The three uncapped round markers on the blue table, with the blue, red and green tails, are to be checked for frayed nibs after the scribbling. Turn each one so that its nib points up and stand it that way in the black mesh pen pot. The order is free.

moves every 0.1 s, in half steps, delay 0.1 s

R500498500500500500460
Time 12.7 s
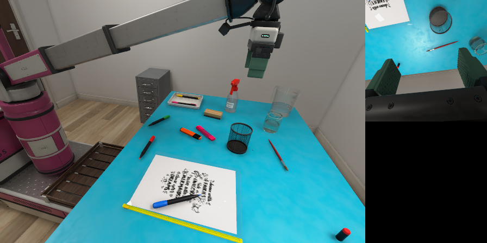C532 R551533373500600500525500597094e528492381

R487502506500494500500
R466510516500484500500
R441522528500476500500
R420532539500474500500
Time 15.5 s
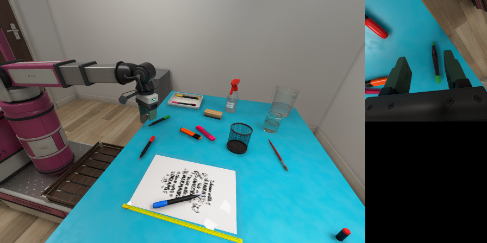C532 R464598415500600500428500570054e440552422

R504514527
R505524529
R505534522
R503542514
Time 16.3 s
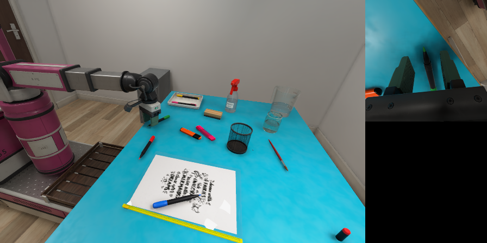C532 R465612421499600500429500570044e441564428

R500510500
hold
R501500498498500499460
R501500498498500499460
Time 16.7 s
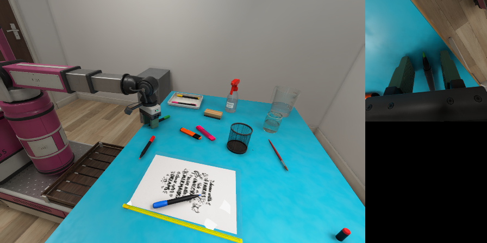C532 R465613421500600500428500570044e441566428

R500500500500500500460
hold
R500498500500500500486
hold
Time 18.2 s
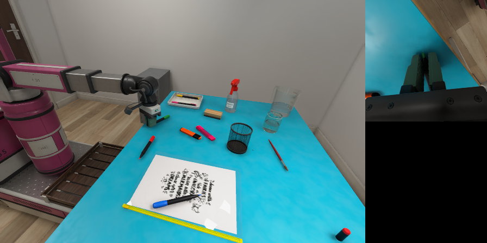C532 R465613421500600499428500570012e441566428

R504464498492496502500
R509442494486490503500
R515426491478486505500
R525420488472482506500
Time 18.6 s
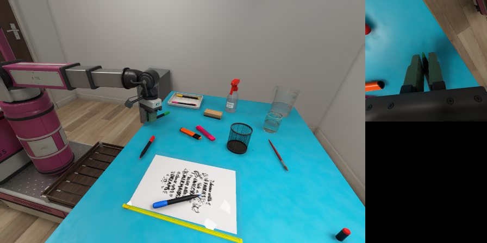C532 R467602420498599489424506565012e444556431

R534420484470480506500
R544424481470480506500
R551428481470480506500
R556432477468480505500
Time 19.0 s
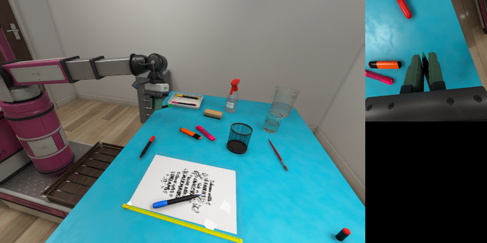C532 R476586416497594467415515550012e453544437

R561438476468480505500
R566444476468480505500
R570446474468480505500
R572450473468480505500
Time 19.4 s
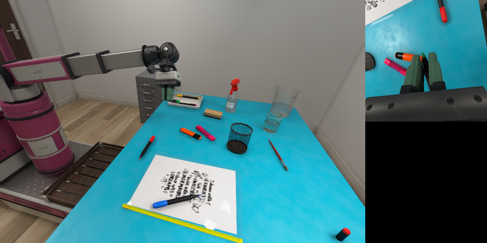C532 R488575411499585447408520535012e462538441

R576454475468480505500
R577460474468480505500
R578462472468480505500
R580464473470480506500
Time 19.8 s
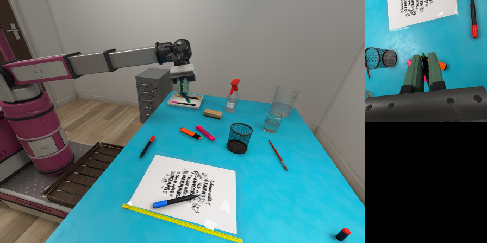C532 R506564405505568427403521513012e479536444

R581466474470480506500
R582470473468480505500
R584474474468478505500
R583476475468478505500
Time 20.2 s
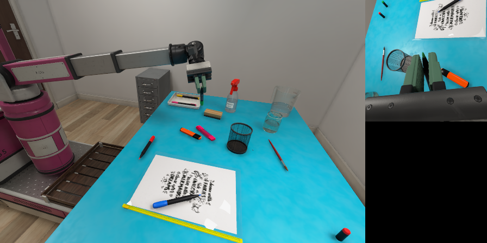C532 R524558399514550415402517494012e492538444

R583478475468480505500
R586482475468480505500
R586484475470480506500
R586488475470480506500
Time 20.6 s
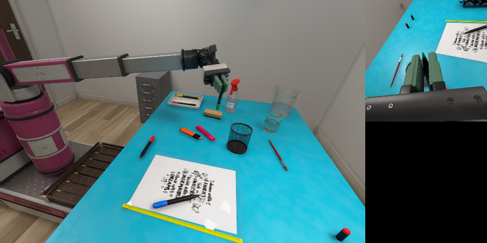C532 R540555394524532408403510478012e502541443

R586492475468478505500
R585496476468478505500
R581498479470480506500
R567500482472482506500
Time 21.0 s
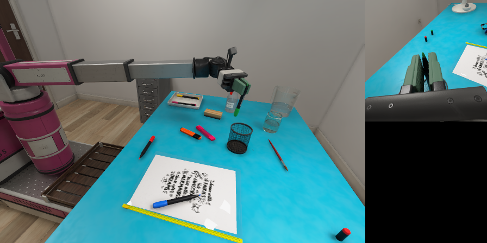C532 R558553389537512408407498462012e514549438

R549502487476484504500
R529500493484490502500
hold
hold
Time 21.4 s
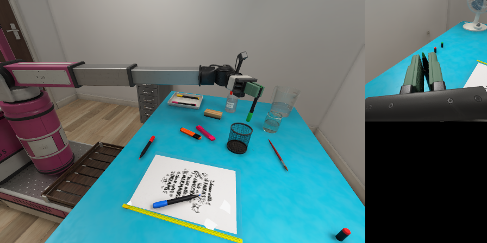C532 R568554386545500411411489455012e521555434

R500498500
hold
R500504500
R498526499
R496546499
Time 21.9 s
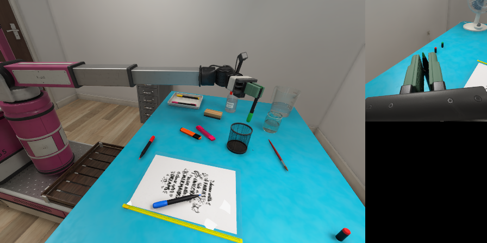C532 R567556386545500411411490455012e521558434

R496556499
R494558498
R495560497
R495560497
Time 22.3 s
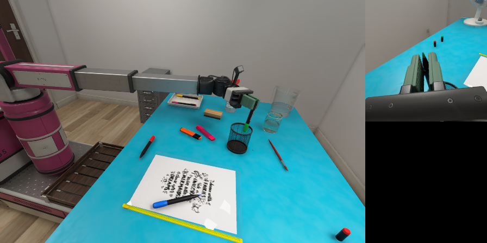C532 R566567386545500411411489455012e520566434

R494558498
R492556497
R495542497
R497526498
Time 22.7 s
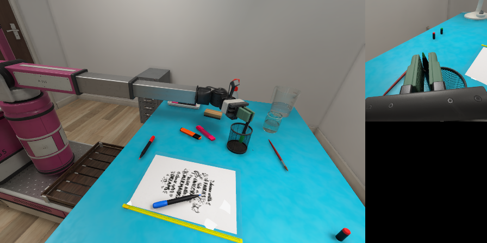C532 R565581386545500411411489455012e518580433

R498516499
R500508500
R500502500
R500500500500498500516
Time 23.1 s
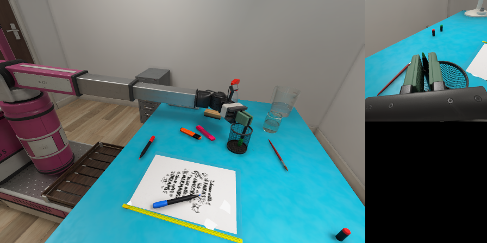C532 R565583386545500411411489455012e518582433

hold
hold
hold
hold
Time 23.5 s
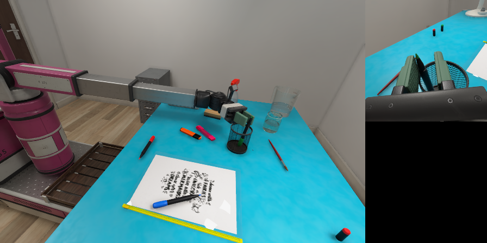C532 R565583386546500411412489454028e518582433

hold
R496478507503502499500
R490456512506502499500
R477442514513506502500
R465438510522510503500
R447444501528512501500
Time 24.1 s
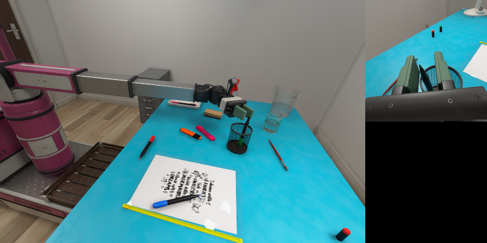C532 R562576388544505410411492456028e516574435

R430460490532512502516
R421478482534512503500
R418490480534514503500
R417504477534514503500
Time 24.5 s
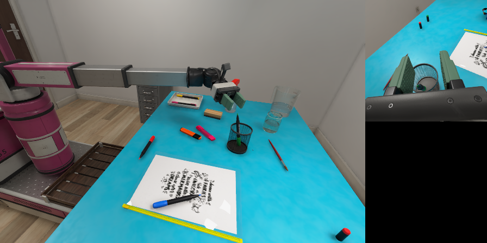C532 R549567387536526410407500463044e506556435

R417508474534514503500
R418512473534514503500
R418516475534514503500
R418518475534516503500
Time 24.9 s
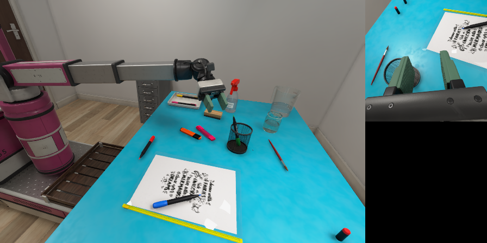C532 R528569381525551418404507475044e490547425

R420520476534516503500
R423524476534514503500
R421526475534514503500
R422526477534514503500
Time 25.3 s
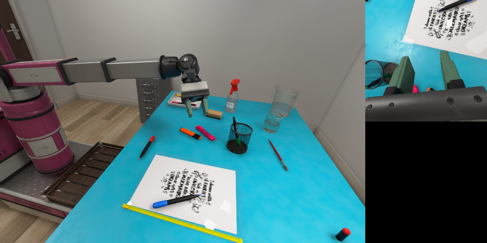C532 R513574377517569429401510486044e481544418

R422526477534514503500
R423528479536514504500
R423530479536514504500
R423532479534514503500
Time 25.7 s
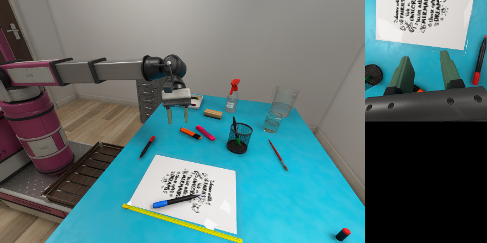C532 R496580372509585448401510499044e468542406

R424534481534514503500
R425536482534514503500
R428536482534514503500
R433538485534514503500
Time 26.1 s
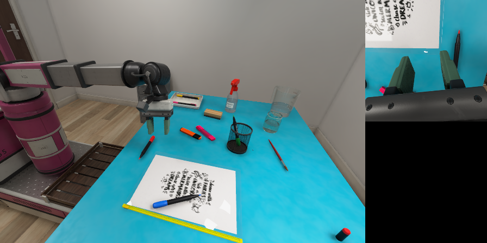C532 R479588368504596471401507511044e455545393

R439540487534514503500
R452534490529512502500
R467526495522508503500
R484512499512504500500
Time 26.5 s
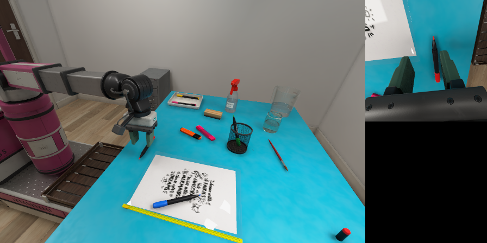C532 R466596365501600495403502522044e445551380

hold
hold
hold
R501520510
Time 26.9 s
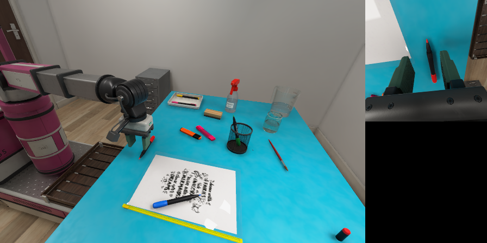C532 R464598365500600500403500524044e443552378

R501544517
R501554517500502500500
R501552510
R501542503
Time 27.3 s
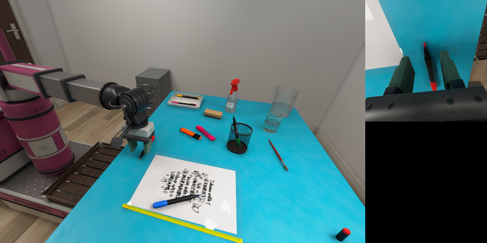C532 R464607368500600500403500525044e443559380

R500530500501500503500
R500516500
R502508501
hold
